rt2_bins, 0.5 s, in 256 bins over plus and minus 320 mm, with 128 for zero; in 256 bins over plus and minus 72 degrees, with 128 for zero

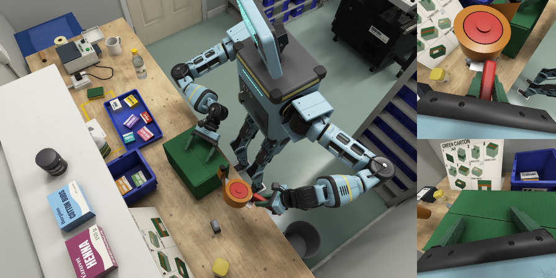R 441 118 208, 74 44 -51, 51 -86 0, 100. L 316 437 229, 55 -45 -70, -79 -54 -28, 22. Base. Camera 638 676 1398, -20 -44 -87, -89 45 -2

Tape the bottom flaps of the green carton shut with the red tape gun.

0 128 128 128 128 128 128 22 134 110 156 162 108 81 255 128 128 128
